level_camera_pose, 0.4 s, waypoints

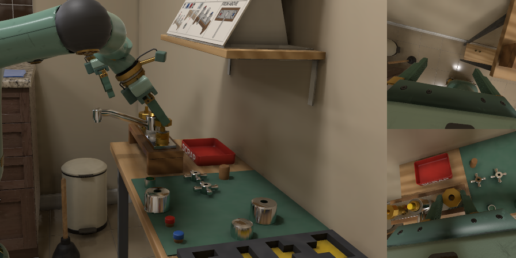R -68 254 1062, 56 81 17, 29 0 -96, 42. L -278 266 1476, 33 94 10, 29 0 -96, 110. Base. Camera 385, 1 25 97, 100 -4 0
R483563515556581517529500404042 L430566619533594510529500404110 B500500500

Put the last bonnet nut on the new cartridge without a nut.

R483566515556581517529500404032
